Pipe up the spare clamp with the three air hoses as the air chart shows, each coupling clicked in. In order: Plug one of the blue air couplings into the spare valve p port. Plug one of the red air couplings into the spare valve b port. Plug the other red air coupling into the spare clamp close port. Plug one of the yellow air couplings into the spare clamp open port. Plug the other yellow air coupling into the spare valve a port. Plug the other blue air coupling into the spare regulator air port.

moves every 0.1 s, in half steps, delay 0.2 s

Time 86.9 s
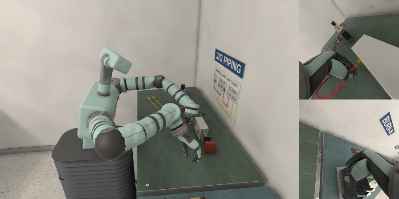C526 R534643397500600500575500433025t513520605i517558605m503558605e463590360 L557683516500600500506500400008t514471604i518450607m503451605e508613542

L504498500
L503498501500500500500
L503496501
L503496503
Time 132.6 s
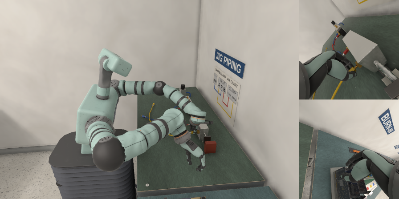C526 R536643386499600500574500433025t513520605i517558605m503558605e465590349 L559683494500600500508500400009t513472604i518451605m504451604e508614516

hold
hold
hold
L498498505
L501498506
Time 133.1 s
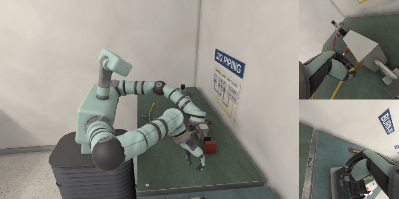C526 R535643386500600500574500433025t513520605i517558605m503558605e464590349 L559683494500600500509500400009t513472604i518451605m504451604e508614516

hold
L502496504
L503496503
L503496501
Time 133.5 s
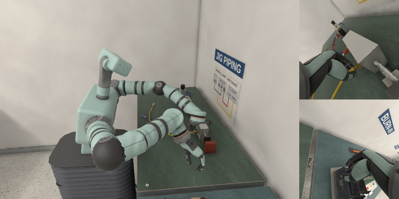C526 R535643386500600500574500433025t513520605i517558605m503558605e464590349 L560683494500600500508500400009t513472604i518451605m504451604e508614516

L501496502
hold
hold
hold
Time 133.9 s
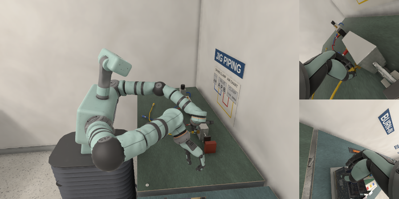C526 R535643386500600500574500433025t513520605i517558605m503558605e464590349 L560683494500600500509500400009t513472604i517451605m504450604e508615515

hold
hold
Lt504486495i499508498
hold
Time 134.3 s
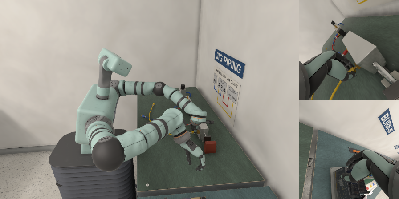C526 R535643386500600500574500433025t513520605i517558605m503558605e465590349 L560683494500600500509500400009t512472604i517451605m504450604e508615515

hold
L502498504
hold
L502496504
